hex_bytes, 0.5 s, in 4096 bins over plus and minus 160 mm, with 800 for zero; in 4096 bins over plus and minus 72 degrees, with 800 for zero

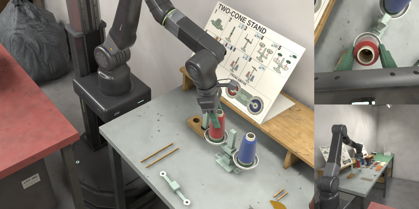R 204 917 958, 33 94 -9, -29 1 -96, 48. Base. Camera 1888, 0 66 75, 100 1 0

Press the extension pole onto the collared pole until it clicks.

81E7F47BC80080080069F800800800
